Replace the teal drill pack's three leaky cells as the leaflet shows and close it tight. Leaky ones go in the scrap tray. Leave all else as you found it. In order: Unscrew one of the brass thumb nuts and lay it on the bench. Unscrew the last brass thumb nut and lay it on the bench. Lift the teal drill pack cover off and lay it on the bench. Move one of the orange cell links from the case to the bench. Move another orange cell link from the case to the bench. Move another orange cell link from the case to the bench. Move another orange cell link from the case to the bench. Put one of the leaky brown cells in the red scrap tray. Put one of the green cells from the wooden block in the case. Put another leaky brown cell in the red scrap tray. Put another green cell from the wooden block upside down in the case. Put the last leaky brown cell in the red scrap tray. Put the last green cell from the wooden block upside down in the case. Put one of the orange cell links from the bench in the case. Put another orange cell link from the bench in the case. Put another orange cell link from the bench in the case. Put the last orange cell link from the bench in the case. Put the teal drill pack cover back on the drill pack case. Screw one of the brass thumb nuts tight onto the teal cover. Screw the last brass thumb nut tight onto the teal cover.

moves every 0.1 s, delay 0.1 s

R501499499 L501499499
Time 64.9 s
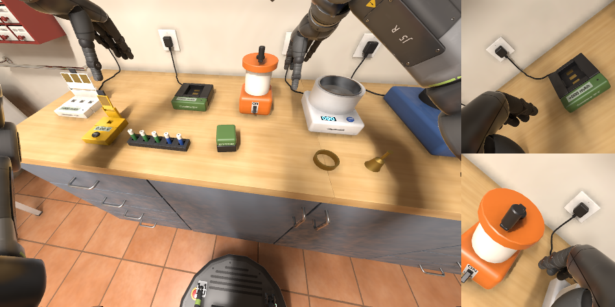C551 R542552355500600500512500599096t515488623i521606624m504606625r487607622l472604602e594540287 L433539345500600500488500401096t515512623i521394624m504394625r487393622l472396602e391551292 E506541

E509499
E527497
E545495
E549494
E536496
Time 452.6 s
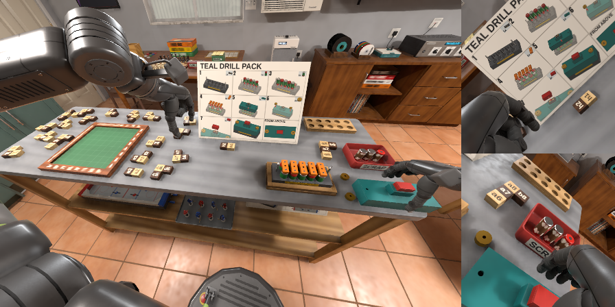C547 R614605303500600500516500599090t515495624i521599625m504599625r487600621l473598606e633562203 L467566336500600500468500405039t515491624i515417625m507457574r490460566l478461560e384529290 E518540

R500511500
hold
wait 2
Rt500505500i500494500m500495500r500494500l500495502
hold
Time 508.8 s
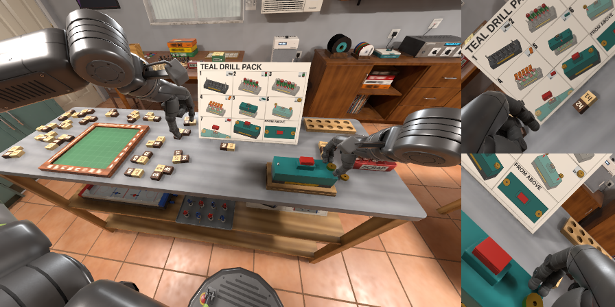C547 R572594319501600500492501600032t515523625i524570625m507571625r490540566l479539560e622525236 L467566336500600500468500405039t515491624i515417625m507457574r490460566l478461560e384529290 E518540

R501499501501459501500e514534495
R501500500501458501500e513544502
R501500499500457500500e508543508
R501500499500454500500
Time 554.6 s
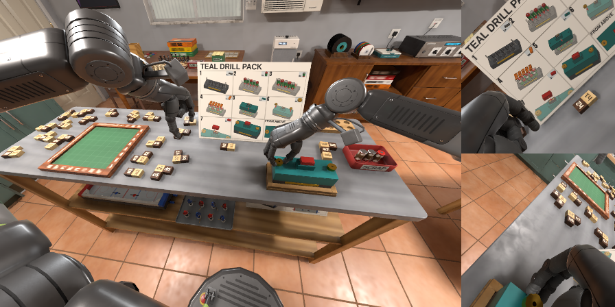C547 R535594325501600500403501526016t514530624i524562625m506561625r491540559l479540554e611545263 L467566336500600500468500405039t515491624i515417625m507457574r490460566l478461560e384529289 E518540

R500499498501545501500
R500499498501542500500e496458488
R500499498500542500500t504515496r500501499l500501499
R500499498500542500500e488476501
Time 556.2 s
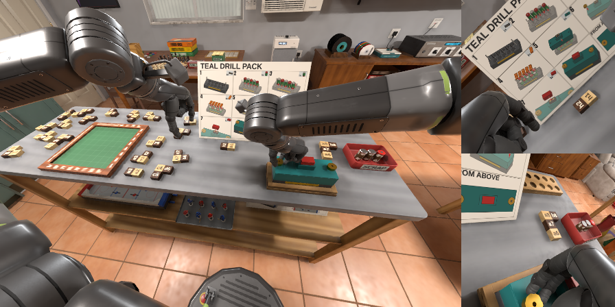C547 R535594324499600500595500532016t514530624i524562625m506561625r490542556l478541551e574522279 L467566336500600500468500405039t515491624i515417625m507457574r490460566l478461560e384529289 E518540

R500499500500553500500e480532519
R500499500500552500500
R501499499499545500500
R501499499499535499500e481497502 Le499501500
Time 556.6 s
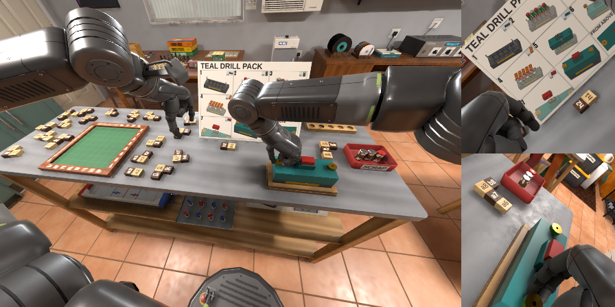C547 R535594325499600501597501474016t515531624i523563625m506561625r490543556l478541551e569530284 L467566336500600500468500405039t515491624i515417625m507457574r490460566l478461560e385529289 E518540

R501499499500520500500e483484497
R501498499
R501498499500502500500
hold
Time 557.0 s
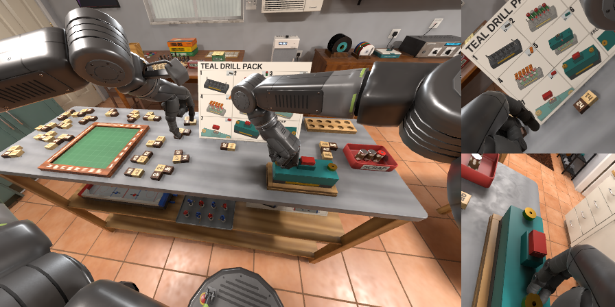C547 R535594324500600500583500444016t516530624i523563625m506561625r490543556l478541551e564527284 L467566336500600500468500405039t515491624i515417625m507457574r490460566l478461560e385529290 E518540

Rt502515496i499490497
Rt501508498i500495499m500497499
R501499499500499500500t500501500i500499500m500499500e503505501
R501499499500498500500t500499500i500501500m500501500e503505501
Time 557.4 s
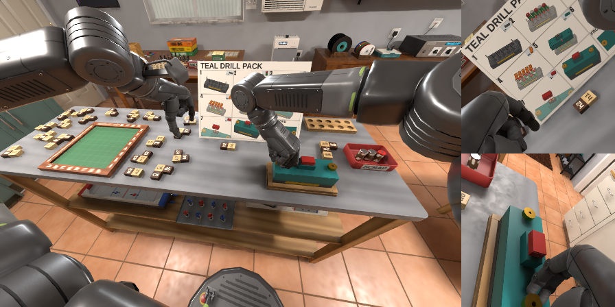C547 R535594324500600500583500444017t516530624i523563625m506561625r490543556l478541551e564528284 L467566336500600500468500405039t515491624i515416625m507457574r490460566l478461560e385529289 E518540

R501499499500498500500t500499500i499502500m500502500e504506501
R501499499500498500500t501498500i500502500m500502500e504506501
R501499499500498500500t501498500i500503500m500503500e503508503
R500499499500494500500t500494500i500505500m500507500r500499502l501499502e503509502
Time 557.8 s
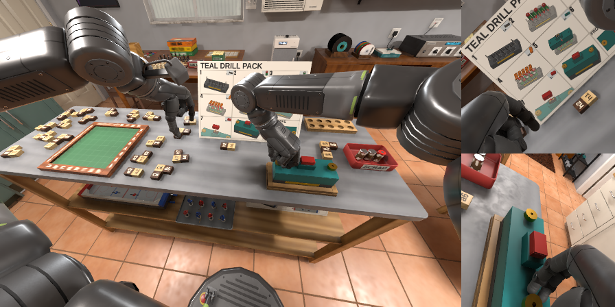C547 R535594324500600500585500447022t516527624i523565626m506563625r490543556l478541551e565530284 L467566336500600500468500405039t515491624i515416625m507457574r490460566l478461560e385529289 E518540

R500500499500486500500t500496500i500504500r500500504l501498505
R500499499501474500500t499498500m500505500r500499504l500499504e510502498
R501499499501458500500i501501500r500497504l500499502e516490493
R501498499500445500500r500497504l500500502e521483489
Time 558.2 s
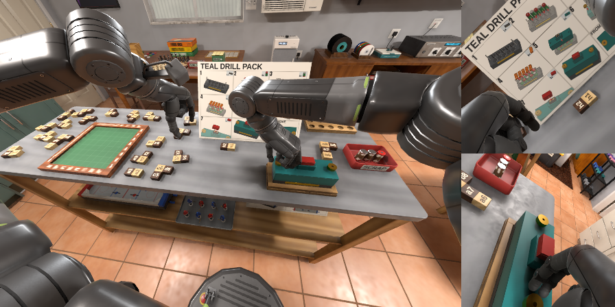C547 R535594325500600500597500475032t515523624i523570626m506570625r490541561l478540555e570531284 L467566335500600500468500405039t515491624i515417625m507457574r490460566l478461560e384529289 E518540

R501498499500439500500r500499505
R501499498500439500500e532485484
R500499498500439500500r500500502l500500502
R501499499500439500500r500500501e542492478
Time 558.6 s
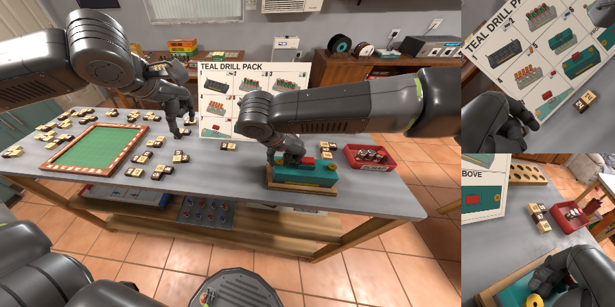C547 R535594325500600500590500543032t515524624i524570626m506570625r490540565l478540557e578526280 L467566336500600500468500405039t515491624i515416625m507457574r490460566l478461560e384529290 E518540

R500499498500438500500
R501499498500439500500l501500501
R501498498500439501500e551513471
R501499499500441501500
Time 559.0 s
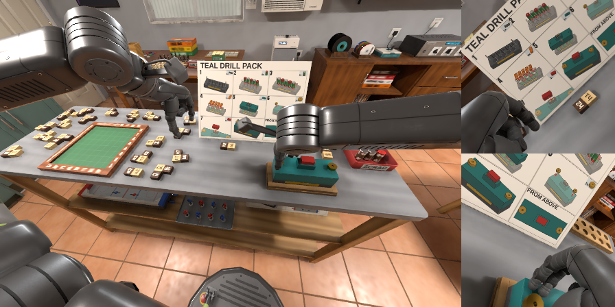C547 R534594324501600500532500595032t515524624i524570626m506570625r490540566l479539559e594525270 L467566336500600500468500405039t515491624i515416625m507457574r490460566l478461560e384529289 E518540

R501499499500444501500l500500501
R501499499500448501500e528518481
R501499500500451501500
R501498500500454501500
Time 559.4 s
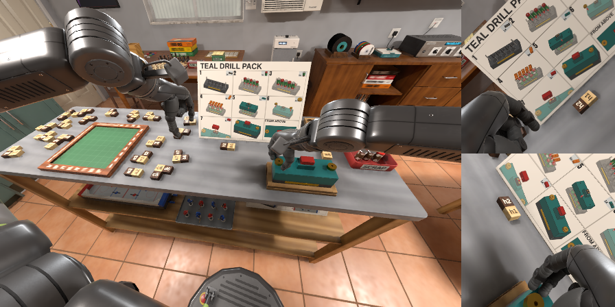C547 R534594324501600500461501592032t515524624i524570626m506570625r490540566l479539560e609532261 L467566336500600500468500405039t515491624i515417625m507457574r490460566l478461560e384530290 E518540

R501500500500456501500
R501499500500455501500e506543507
R501499500500453501500
R501500499500449500500
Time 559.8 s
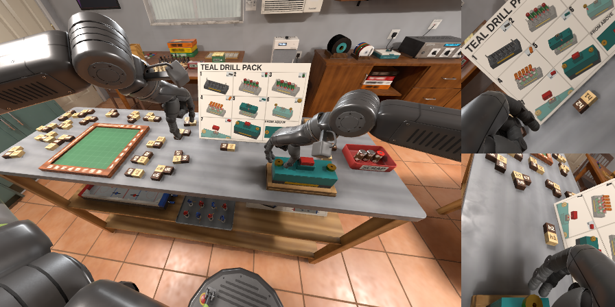C547 R534594325500600500417500556032t515524624i524570626m506570625r490540566l479539560e613541260 L467566336500600500468500405039t515491624i515417625m507457574r490460566l478461560e384529290 E518540

R501498499500444500500
R500499499500439500500
R500499499500437500500
R499500499500438500500e452504535
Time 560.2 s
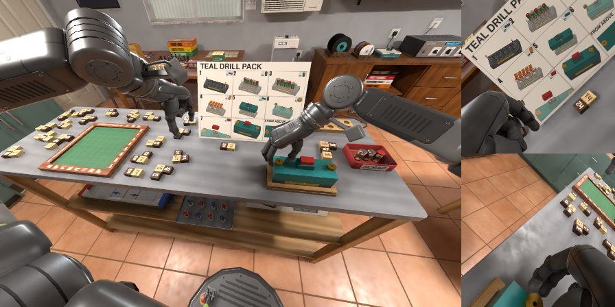C547 R535594325500600500401500487032t515524624i524570626m506570625r490540566l479539560e606553269 L467566336500600500468500405039t515491624i515417625m507457574r490460566l478461560e384529290 E518540

R500499499500438500500
R500499499500445499500
R501498499500455499500e459488518
R501499498500472499500
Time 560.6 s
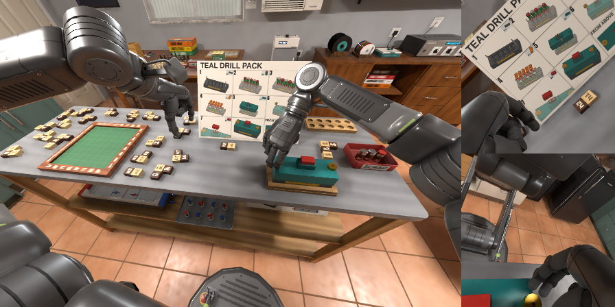C547 R534594324499600500437499423032t515524624i524570626m506570625r490540566l479539560e589554281 L467566335500600500468500405039t515491624i515417625m507457574r490460566l478461560e384529289 E518540

R502498499501486499500
Re495495502
hold
R500499499500500499500
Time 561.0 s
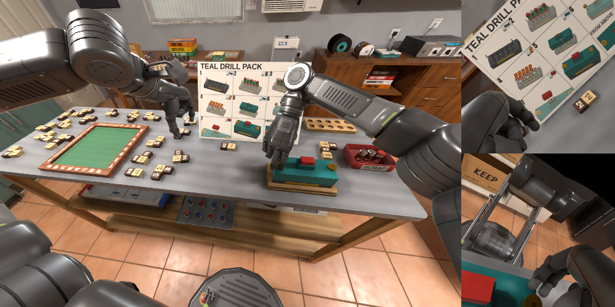C547 R535594325499600500452500412032t515524624i524570626m506570625r490540566l479539560e583552284 L467566336500600500468500405039t515491624i515417625m507457574r490460566l478461560e384529289 E518540

hold
Rt500503500i500496500m500496500
R501499499500501500500t500505500i500494500m500495500
R501499499500502500500i500494500m500495500
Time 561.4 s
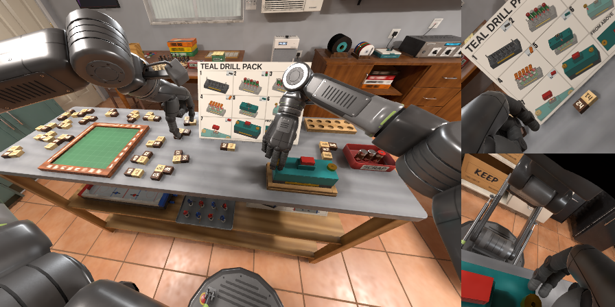C547 R535594325500600500452500412028t515525624i524568626m506568625r490540566l479539560e582551284 L467566336500600500468500405039t515491624i515417625m507457574r490460566l478461560e384529289 E518540

Rt500504500i500494500m500495500
R501499498500502500500t500504500i500494500m500495500
R501499498501502500500t500501500i500499500m500495500
R501500498501504500500t500499500m500495500
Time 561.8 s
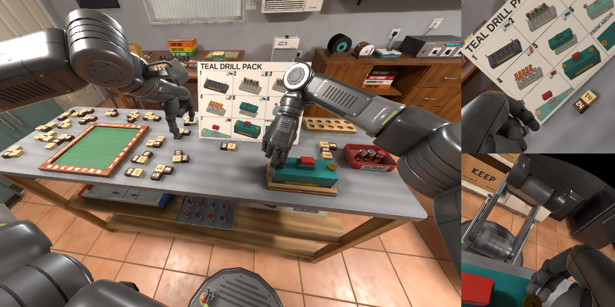C547 R535594325500600500449500414019t515528625i524562626m506562626r490540566l479539560e583551283 L467566336500600500468500405039t515491624i515417625m507457574r490460566l478461560e384529289 E518540

R501500499500510500500t500503499i499496499m500499499
R501499499500518500500t501510498i499492498m500497498r500500498l500500499
R501499499500532500500t501512497i499492498m500497498r500500497l500500497
R501499499501544500500t502513497i499492498m500495498l501500497e539500480
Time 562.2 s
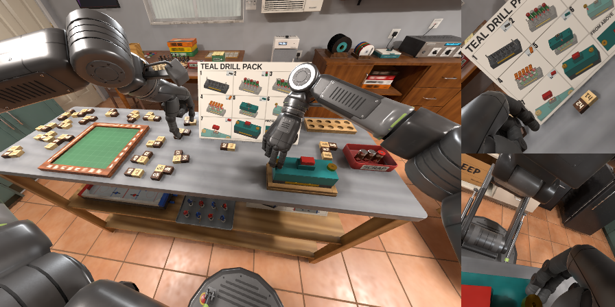C547 R535594325501600500432501427017t513529624i524561626m506561625r490540564l479540558e589552281 L467566336500600500468500405039t515491624i515417625m507457574r490460566l478461560e384529289 E518540

R501499499500551501500t503514496m500494497r500500497
R501499499500553501500t504515496i498491497m500493497r500500497l501501498e543494471
R501499499500553501500t505517495i498490497m500492497l500500498
R501499498501553500500r500500497l500500498
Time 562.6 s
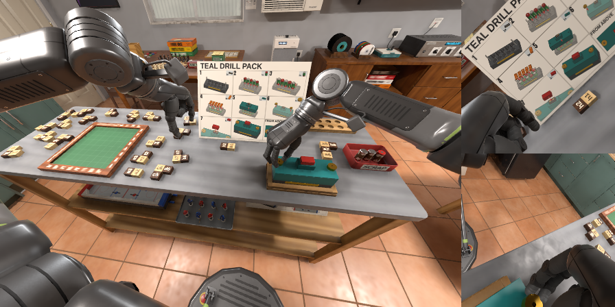C547 R534594325501600500403501476016t513530624i525561626m506561625r490540561l479540556e600551274 L467566336500600500468500405039t515491624i515416625m507457574r490460566l478461560e384529289 E518540

R501499498501553500500t505518495l500500498e529480471
R501499498501552501500r500500497l500501498
R500499498501549501500e510460479
R500499498501546501500i497489496r499501498l500501498
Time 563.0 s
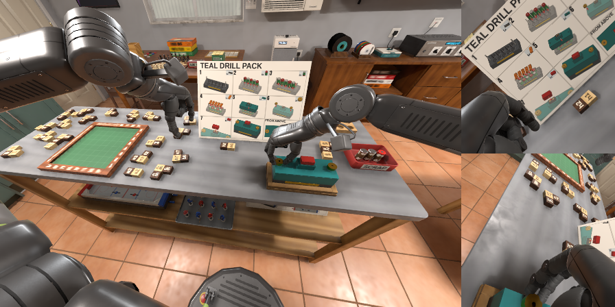C547 R534594325500600500413500549016t514530624i525561626m507561625r491540558l479541553e612541261 L467566336500600500468500405039t515491624i515417625m507457574r490460566l478461560e384529289 E518540

R500499498500543500500
R500499498500541500500
R500499498500541500500t505517494r500502499l500501499e488481503
R500499498501545499500e486491510
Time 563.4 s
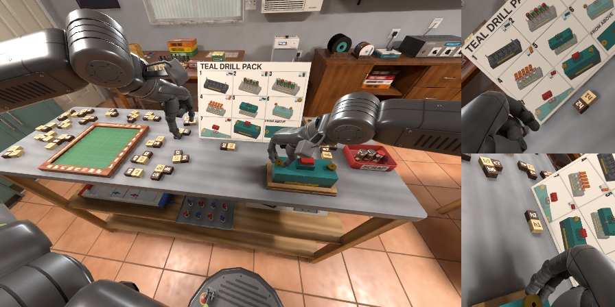C547 R535594325500600499445500584016t514530624i524561626m507561625r490541557l478541552e611530259 L467566336500600500468500405039t515491624i515416625m507457574r490460566l478461560e384529290 E518540

R500499499501550499500
R500499499501553499500
R500499499501554499500e461482524
R500499499500553499500
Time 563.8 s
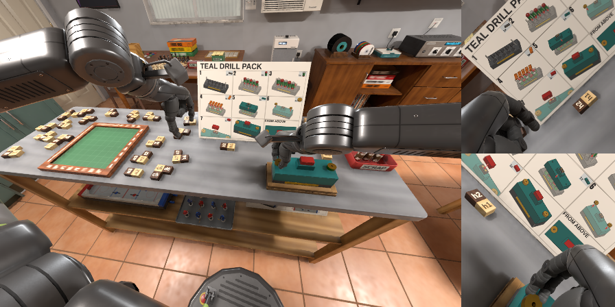C547 R535594325499600500514500599016t514530624i524561626m507560625r490542556l478542551e600525266 L467566336500600500468500405039t515491624i515417625m507457574r490460566l478461560e384529290 E518540

R500499499500554499500
R499499499500554499500t506518495m499493497e451493525
R499499500500553499500
R500499500500553499500e452496519
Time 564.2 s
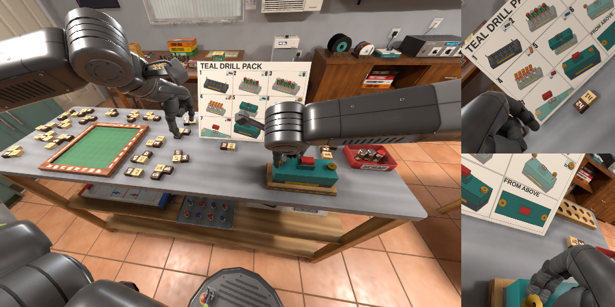C547 R535594325499600500574500568016t514530624i524561626m506560625r490542556l478542551e584521275 L467566336500600500468500405039t515491624i515416625m507457574r490460566l478461560e384529290 E518540

R500499500500553499500
R500499499500554499500e461505515
R499499500500554500500e472518516
R499499500500553500500e481533519
